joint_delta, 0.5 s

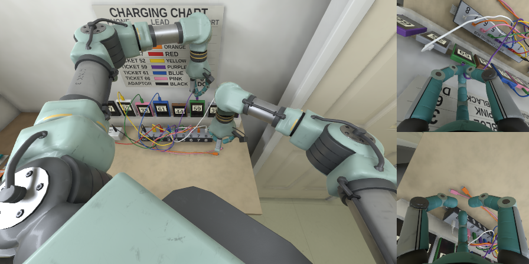R joints 81 -13 -91 72 115 -107 -17, 445 172 84, 0 0 -100, -71 70 0, 23, tips 0 -20 133, 17 10 133, -17 10 132. L joints 101 49 -100 84 130 -109 70, 553 348 196, 1 3 -100, -100 -1 -1, 0, tips 0 8 147, 4 -2 145, -8 -6 147. Torso joints 487. Base. Head 33 50. Camera 92 45 598, 54 35 -77, 55 -84 0

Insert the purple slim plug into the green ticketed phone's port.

R499498500495500500497501t500501499i500500500m501499500 L485501503499484514492500t500487493i488507492m516510489 B500500500 E499500
